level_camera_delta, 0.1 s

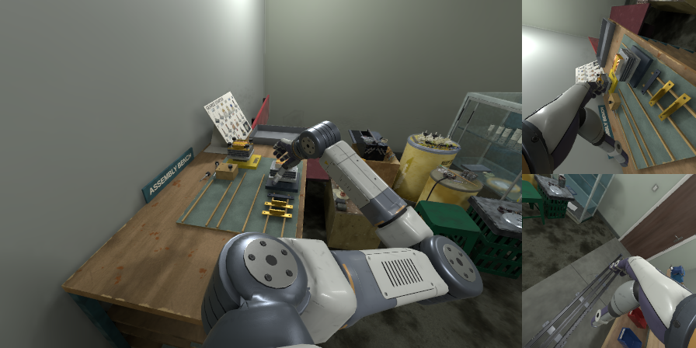R 570 281 -19, 0 100 0, 99 0 12, 96, tips 15 -12 123, 21 106 124, 4 106 125, -13 107 122, -28 104 102. L 52 350 597, -60 78 17, -21 4 -98, 96, tips 15 26 114, 21 -117 117, 4 -119 118, -12 -117 115, -28 -113 96. Base. Head 83 31. Camera 552, 0 52 85, 100 0 0

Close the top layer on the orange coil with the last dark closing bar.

R500500500 L504519515499477485500t500495504i500503503m500505504r500504503l500503502 B500500500
